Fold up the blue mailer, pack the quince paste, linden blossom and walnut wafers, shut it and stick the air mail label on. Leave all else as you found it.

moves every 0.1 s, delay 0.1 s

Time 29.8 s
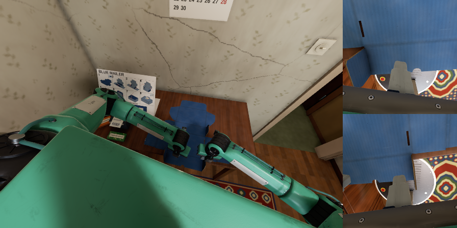C556 R544684307488599505597513480000e623628245 L511692313501600502589500455000e429606341 E522555

R507501554507501494500 L486498549505494498500
R508502553507502494500 L482499546506494498500
R509501552507502494500e485494531 L477501542506494498500
R508501551507501494500e484492531 L474503539506494498500
R508502551507501494500e482492529 L472504539506494498500
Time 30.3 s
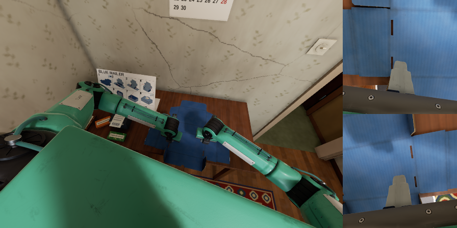C556 R548683335499598517598504479000e615625260 L499691336504599512594501466000e415599341 E522555

R508505549507501495500e480494526 L471505539506494498500
R507518538505501496500e481499519 L471505539506494498500
R505532526504501498500 L472506538506494498500
R504541514502500499500 L477510537505495498500
R503542507 L484516534503496499500
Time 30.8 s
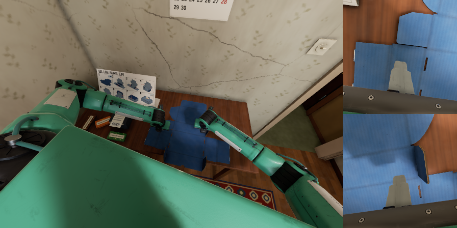C556 R551694353506597525598500478000e606625268 L484694356506597523597500476000e403594337 E522555

R502537503 L493521531502498500500e503501501
R501530501 L501524527
R502519499 L505522519
L504519509
L503511504
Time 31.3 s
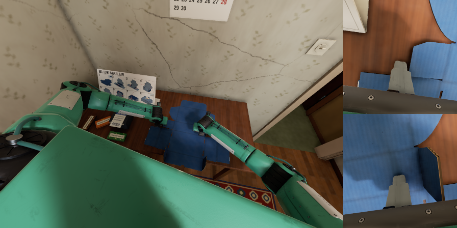C556 R551704355506596526598500478000e602628268 L483705368506597525597500478000e409598339 E522555

hold
L502502501
hold
L503502501
L508502500
L513502498
L511499499
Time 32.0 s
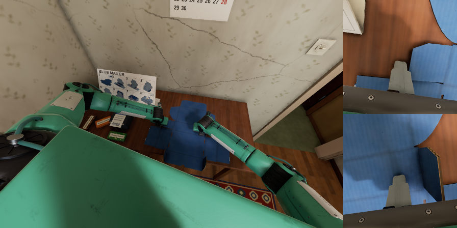C556 R551704355506596526598500478000e602628268 L485706368506597525597500478000e411599339 E522555

L508495500
L509490499
L510486499
L513484498e496489504
L515484498
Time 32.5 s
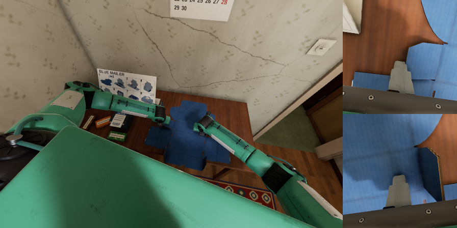C556 R551704355506596526598500478000e602628268 L487700368505597526598501478000e411596340 E522555

L519485497
L522486496500501498500
L526491495498502494500
L528496495497503489500
L529500495496504485500
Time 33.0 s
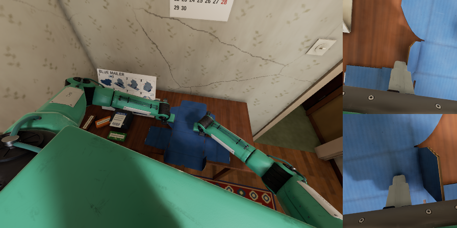C556 R551704355506596526598500478000e602628268 L497692365511596524597495476000e412595341 E522555

L529505494496505483500
L530512494496505482500e497507495
L529518494496505483500
L524523496497503490500
L518524497
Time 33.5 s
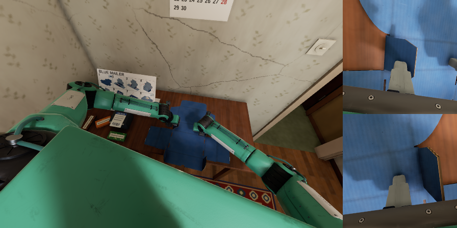C556 R551704355506596526598500478000e602628268 L512697362541590516589465470000e414601339 E522555

L511519498
L506512500
L502507501
R501509499 L502502501500500501500
R501497499 L501486501501499506500
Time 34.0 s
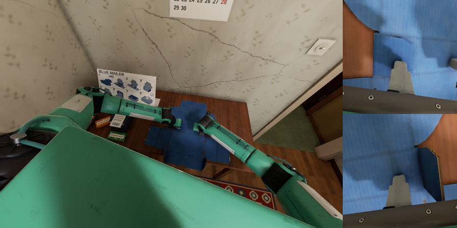C556 R551704355506596526598500478000e602628268 L515703361542590515588464470000e418604339 E522555

R501483499e507494503 L500467502503497512500
R500466499495500501500e510487509 L498455502504495515500e502476514
R499461496491500502500e507485513 L497456501504495515500
R499475498 L498474501502497510500
R500492500497500501500 L500492501
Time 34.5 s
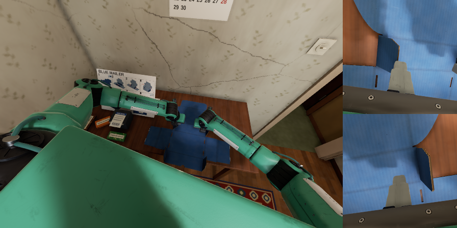C556 R550690353504598518598500478000e605623271 L514685361521595522595485474000e420595344 E522555

hold
L501501501
hold
hold
hold
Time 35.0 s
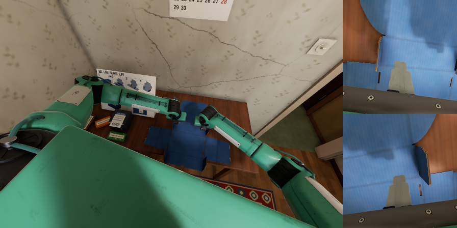C556 R550689353504599517598500478000e605623271 L514684361519596522596487475000e420595344 E522555

R506489482497490500540 L494501479499511507540
R510477464494479499540 L487500458498521513540
R510477455494471498540 L487500449497527515540e502490505
R505485455495466498540 L491502450497530513540e508491506
R501493457495463498540 L497507455496534510540e511493506
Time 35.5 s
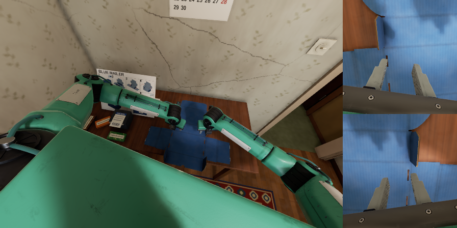C556 R552681338502599511599497511056e619618265 L509683344509599515584500446063e422592346 E522555

R499498460495462498500 L502510460495536508537
R498501461496462499500 L507512464495536506500
R498501461496462499500 L510512466495536504500
R497501461497463499500e513487498 L511512466495536503500e522499504
R497502461497463499500 L511513466495536503500e525499504
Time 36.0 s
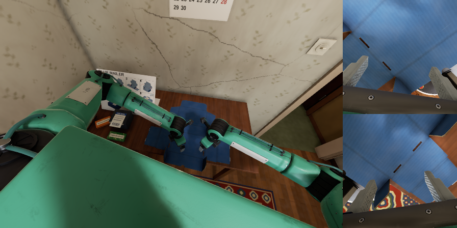C556 R551679316499600505569497573086e629612260 L511688323504600502533501406110e433592348 E522555

R498507462496464498500 L511516467495535503500e528501503
R497513466496468499500 L511520469495534503500
R498524479498480500500 L510529480496523502500
R500534491499492500500 L509538489498511501500
R500538497499498500500 L506536496499504500500
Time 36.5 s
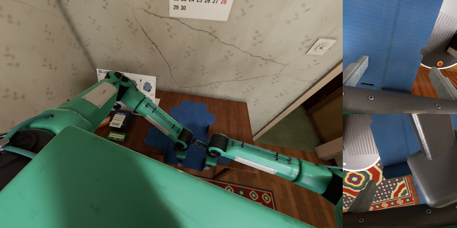C556 R550686300500600500523500597086e631612258 L516699309499600494479493402110e448598347 E522555

R500536501 L503528499
R502523505 L501518501
R504509511
R506496515 L500516501
R505489515500500500500
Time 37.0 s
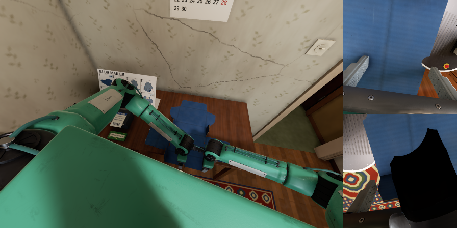C556 R551698303500600500522500597086e629615260 L518705309500600498478498403108e451601347 E522555

R506485518
R506484521
R507485524
R508487527 L498515497
R509490529 L498515496
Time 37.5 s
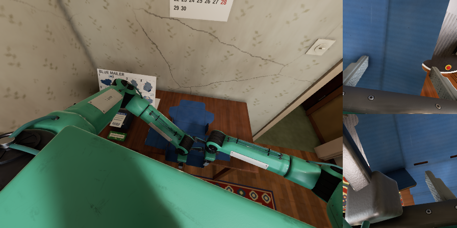C556 R552689311500600499522501597087e629611264 L518705310500600500478500402110e450601347 E522555

R509494530e496490515
R509500530
R509505529
R509510526
R508513522 L498513496
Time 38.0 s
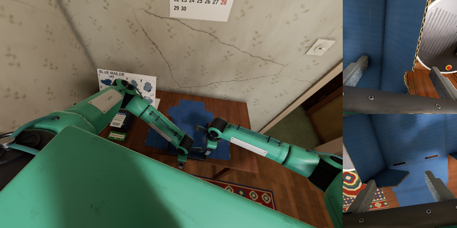C556 R555686325500600498522502597086e626607271 L518706310501600500478500402110e451601346 E522555

R506513513 L498504497e497495503
L499495501
L503493514496501502500
L507494528500500500500
L509499535502500499500
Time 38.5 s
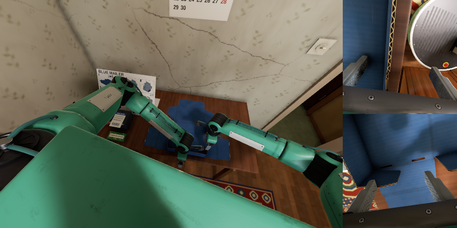C556 R556687329500600498522502597085e625607271 L518703313499600497477497403110e450597347 E522555

L509502535503500499500
L506502522
hold
hold
hold
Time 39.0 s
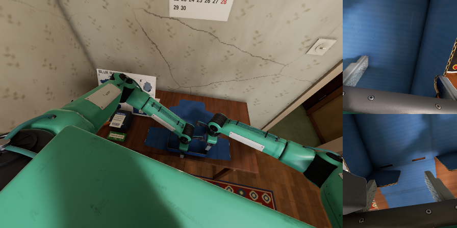C556 R556687329500600499522501597085e625607271 L521703324500600500477500403110e450596348 E522555

hold
L503507508500497500500
L505511513500494501500
L505514510497496501500e503502499
R502507501 L503514504492499501500e502502499
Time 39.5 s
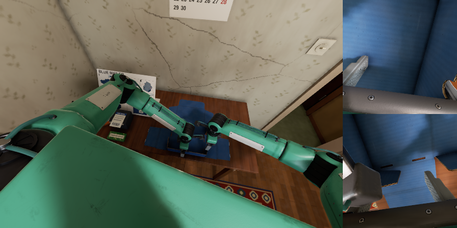C556 R556687329500600499522501597085e625607271 L522705327500600499482499402110e451596348 E522555

R503498510500500500500 L502512503488500503500e500504498
R505488525498499501500 L501510503485500504500e498505498
R508487541498499501500 L501511503487500502500
R509494547497499501500 L500514502491501501500
R509498548497498501500
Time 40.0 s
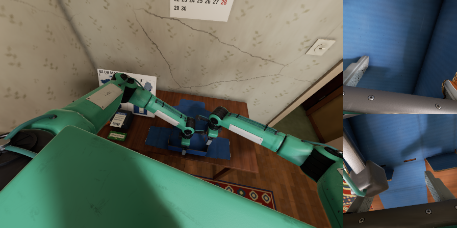C556 R558683341499600497521503598086e620604279 L523704330499599489484488402109e452596349 E522555

R508501546498498501500
R507513536498499500500
R506527523497499500500
R505538511498499500500
R504539503498499501500
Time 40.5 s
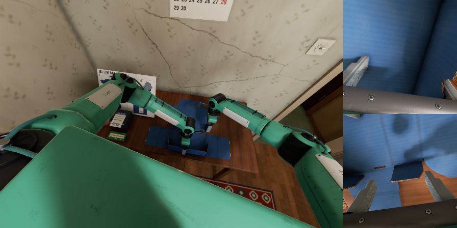C556 R561688359499600491518509598086e605606288 L523704330498599489484489402109e452595349 E522555

R502526495
R500510490e506501496
R499499487
R498493484
R497490481
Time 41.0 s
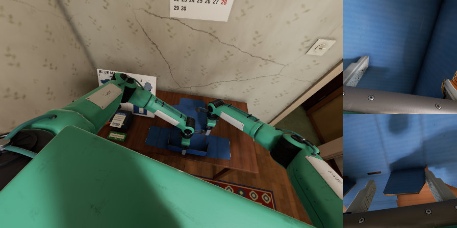C556 R561694356498600492518508598089e608607285 L523704329498599489484489402108e452596349 E522555

R497490478
R496491475
R496492473
R496496472
R496499472
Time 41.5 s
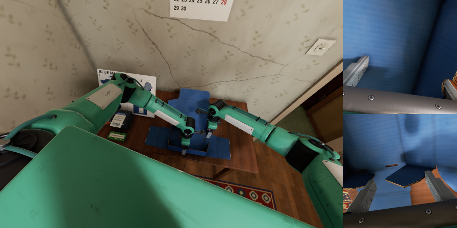C556 R559686346499600492518508598087e617605280 L523704330498599489484489402109e452596349 E522555

R496503472
R496506473e509501492
R497509476499500500500
R498510480501500500500
R499512488504500500500
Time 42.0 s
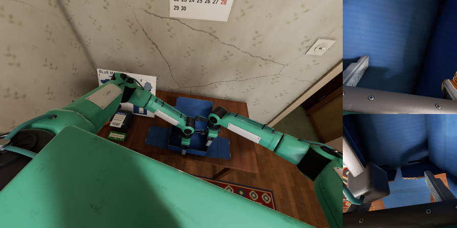C556 R557686333499600493518507598086e623606275 L523704330498599489484489402109e452596349 E522555

R500512495506500499500 L499513498
R500513497504500499500 L499508498496501501500
R500515497 L499500498499501500500
L499485497503501500500
L499470496506501499500
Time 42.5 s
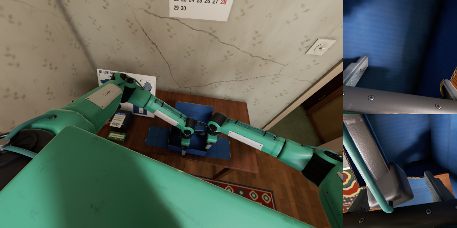C556 R556687331500600500517500598085e624607272 L522703329499600491483491402110e450594349 E522555

L497464499506500499500e487473511
L493465502505500499500
R501515497 L488467506
L486471508
L491483507
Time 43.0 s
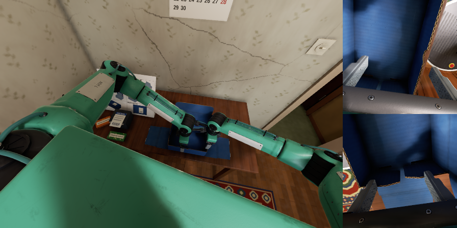C556 R556687331500600500517500598085e624607272 L518684329500600501482501402110e442581354 E522555

hold
hold
L502502502
L498502503500497500460
L481502509500485500460
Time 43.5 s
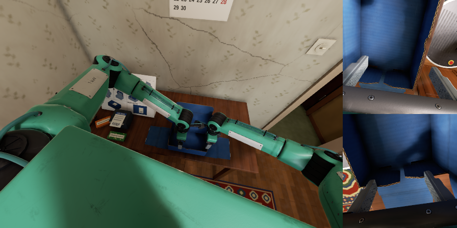C556 R556687331500600500517500598085e624607272 L516680330500600500483500401110e440580354 E522555

L464502517500473500460e455496495
L454502520499467500460e446494492
L453502521499465500460e446496488
L454502520500465500460e446496485
L455502520500465500471e449494483
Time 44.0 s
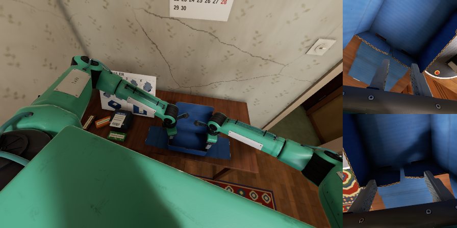C556 R557687331501600500517500598085e624607272 L495680339500600500535500406019e415578349 E522555

L456505520500465500500
L456510519499466500500
L457517517499466500500
L459522516500465500500
L459525516500465500500e472502481
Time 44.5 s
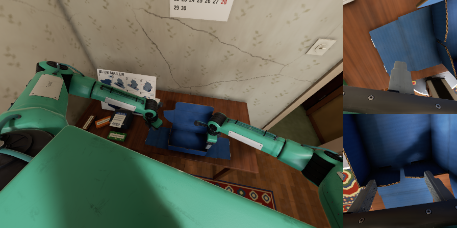C556 R557687331501600500517500598085e624607272 L471685348500600500585500447000e395579339 E522555

L462524515500468500500
L477516509500480500500
L493507504
hold
L502501501
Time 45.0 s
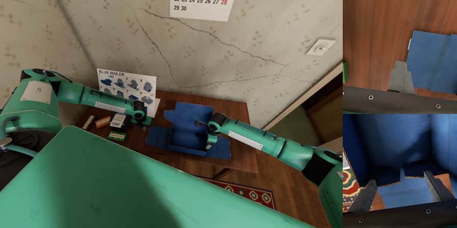C556 R557688331501600500517500598085e624607272 L458693352501600500598499483000e389580334 E522555

hold
hold
L502518501
L503533501
L504535501
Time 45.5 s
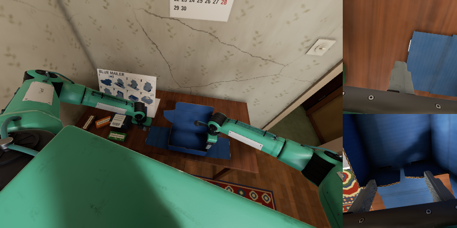C556 R557688331500600500517500598085e624607272 L458699352500600500598500482000e392584335 E522555

L505527501
L507516500e507507502
L508506499e505501503
L507498500
L506494500
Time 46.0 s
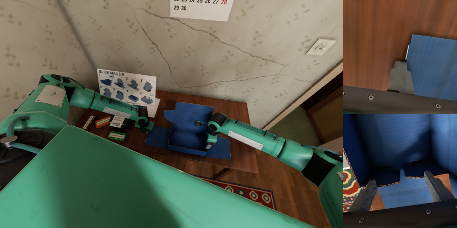C556 R557688331501600500517500598085e624607272 L460706352500600500598500482000e396587336 E522555

L508488500
L510484499
L513482499
L517481498
L521482497
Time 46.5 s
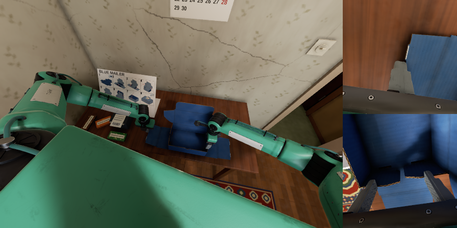C556 R557688331501600500517500598085e625607272 L463697351499600500598501482000e395584337 E522555

L525485497
L528490496
L528495496
L519500497
L508501500
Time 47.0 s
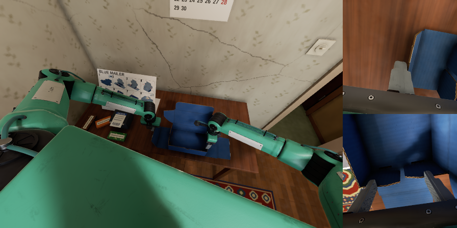C556 R556687331500600500517500599085e624607272 L472691349500600500598501482000e399584339 E522555

hold
hold
L497509502498500493540e487497493
L494516502497500487540e478497487
L497521501497500484540
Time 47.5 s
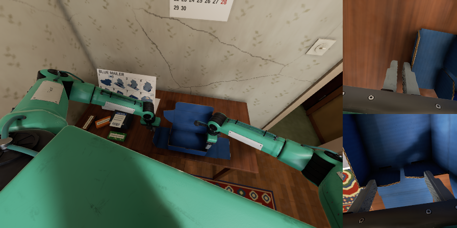C556 R556687331500600500517500598085e624607272 L471693350510600498598490482032e395584337 E522555

L504520500497500485520
L510507500498500489500
L515492499499500493500
L520484498501501493500
L523483497504501490500
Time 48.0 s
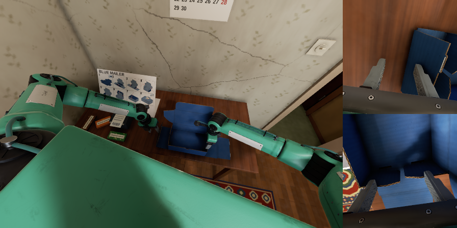C556 R557688331500600500517500599085e624607272 L476694349529596496594470482051e391585334 E522555

L528486496505501485500
L532490495505501482500
L534497494505502479500e496507494
L534502493505504477500e500510496
L532505493506504482500
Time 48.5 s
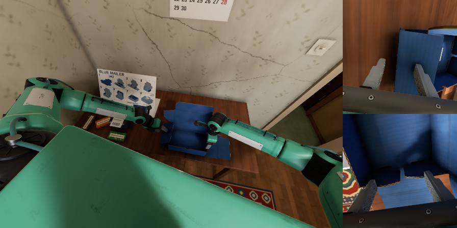C556 R557687331500600500517500599085e624607272 L491689346560580504578443475052e389588331 E522555

L530507494507503489500
L528506493508501499500
L525504495510497508500
L517507498513492520500e511540479
L511510501515488529500e526537491
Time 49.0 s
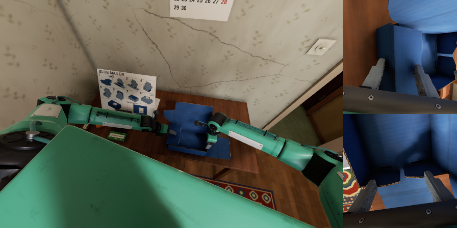C556 R557687331500600500517500599085e624607273 L504690343556581518581451467052e393607322 E522555

L508511503516485532500e541536500
L506512503515484532500e550534503
L503511502510487524500e541524502
L502511501506492514500
L501516501503497506500
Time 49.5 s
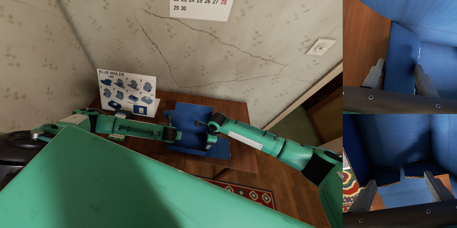C556 R556688331500600500517500598085e624607273 L506695344509589544598499482052e413622323 E522555

L501520501
L501516501499500500500
hold
hold
hold
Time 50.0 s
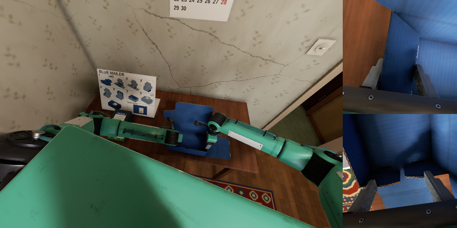C556 R557688331500600500517500599085e624607273 L506700343508589545598500483052e415624321 E522555

L496502503500500500490
L491502504500500500490
L490502504500500500490
L489501504500500500466
L490502503
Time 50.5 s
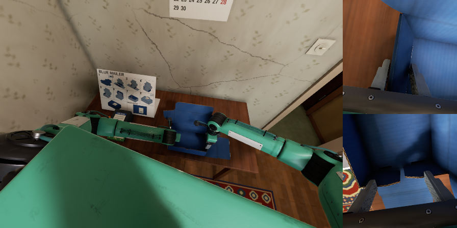C556 R556688331500600500517500599085e624607273 L501700344508589545598499483017e410622321 E522555

L496502502
hold
hold
L499507502500500501496
L499512502e499500500
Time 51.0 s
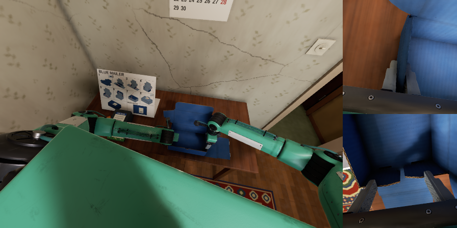C556 R556688331500600500517500598085e624607273 L501700345509589545598499482010e410622321 E522555

L499517502e500501500
L499521502
L500521501
L500522501
L500521501
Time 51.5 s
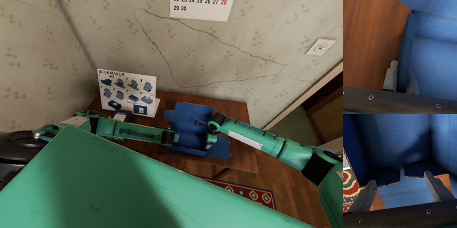C556 R557688332500600500517500598085e624607273 L501704345508589544598500483010e412623321 E522555

hold
hold
L500514503502500500520
L500511503
L500506503
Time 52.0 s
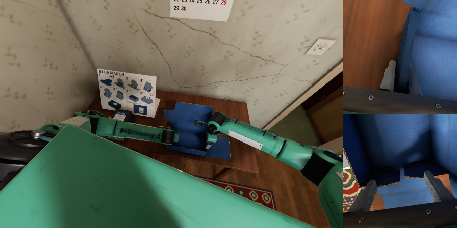C556 R557687332500600499517501598084e624607273 L501704345508590542598500483030e411622321 E522555

L500497503502500500500
L501479504493500502500
L502461502482500504500e494474521
L502453496472500505500e497468526
L501455491468500506500
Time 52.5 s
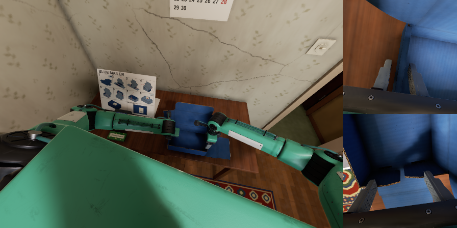C556 R556687331500600499517501598084e624607273 L500690344504598520599500483030e410615328 E522555

L502471492477501504500
L502490497
L501500500498500501500
L501502501
L502503501500500501470
